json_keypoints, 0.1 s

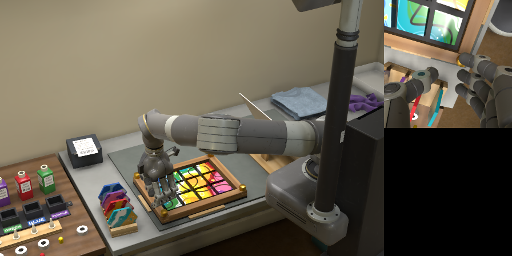R 505 313 111, 0 0 -100, -100 -2 0, 31, tips 0 -28 176, 30 26 178, 0 26 178, -30 25 178. Base. Camera -825 1214 1363, 67 -53 -52, -63 -78 -1
{"arm": {"points": [504.3, 312.9, 230.9, 530.1, 313.2, 111.0, 479.2, 312.5, 110.9], "thumb": [0.0, -28.4, 176.1], "index": [30.3, 25.9, 177.9], "middle": [0.0, 25.8, 178.2], "ring": [-30.3, 25.2, 178.2]}, "base": [0.0, 0.0, 0.000]}

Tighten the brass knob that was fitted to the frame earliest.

{"arm": {"points": [520.9, 310.0, 233.8, 544.6, 318.4, 113.7, 496.9, 299.8, 113.9], "thumb": [0.0, -28.3, 176.2], "index": [30.3, 25.6, 177.8], "middle": [0.0, 25.9, 178.2], "ring": [-30.3, 26.1, 177.6]}}
